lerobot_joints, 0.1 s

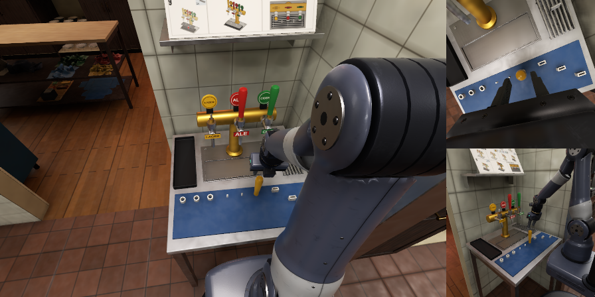R joints 8 17 118 0 27 -1, 423 -52 172, 31 -4 -95, -13 -99 0, 43. Torso joints 511. Base. Head -8 47. Camera 19 143 756, 67 -9 -74, -13 -99 0
{"j1.pos": 8.4, "j2.pos": 17.3, "j3.pos": 117.6, "j4.pos": 0.5, "j5.pos": 26.7, "j6.pos": -1.1, "grip.pos": 39, "t1.pos": 511.1, "forward.pos": 0.0, "left.pos": 0.0, "turn_left.pos": 0.0, "pan.pos": -7.6, "tilt.pos": 47.4}

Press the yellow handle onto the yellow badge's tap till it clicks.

{"j1.pos": 8.0, "j2.pos": 19.6, "j3.pos": 119.9, "j4.pos": 0.3, "j5.pos": 22.3, "j6.pos": -0.6, "grip.pos": 39, "t1.pos": 511.1, "forward.pos": 0.0, "left.pos": 0.0, "turn_left.pos": 0.0, "pan.pos": -7.6, "tilt.pos": 47.4}
